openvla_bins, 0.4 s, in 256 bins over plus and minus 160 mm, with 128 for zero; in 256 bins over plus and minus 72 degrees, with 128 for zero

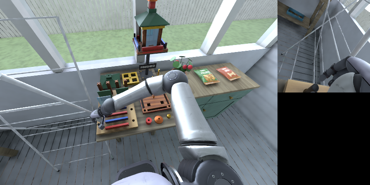R -236 179 591, -7 77 64, -94 -26 21, 14, tips 13 20 105, 13 58 105, 5 36 62, -9 34 56. Base. Head -15 51. Camera 1441, 0 -63 -78

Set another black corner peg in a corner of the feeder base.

129 133 135 128 128 128 45 128 128 128 128 128 128 128 128 128 128 128 128 128 128 128 128 128
